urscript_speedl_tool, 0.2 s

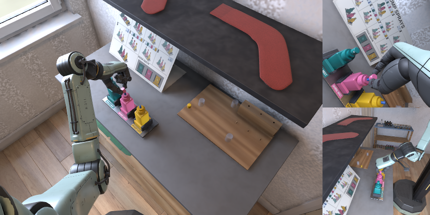R -167 710 567, 29 95 -13, 47 -2 88, 4, tips 20 39 148, 22 70 150, 8 54 75, -14 52 68. Base. Camera 888, -1 83 55, 100 1 0

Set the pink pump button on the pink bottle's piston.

speedl(in_tool([0.000, 0.003, 0.015, 0.00, 0.00, 0.00]), a=5)
rq_move(255)
set_thumb([0.000, 0.000, 0.000])
set_index([0.000, 0.000, 0.000])
set_middle([0.000, 0.000, 0.000])
set_ring([0.000, 0.000, 0.000])
set_base([0.000, 0.000, 0.00])
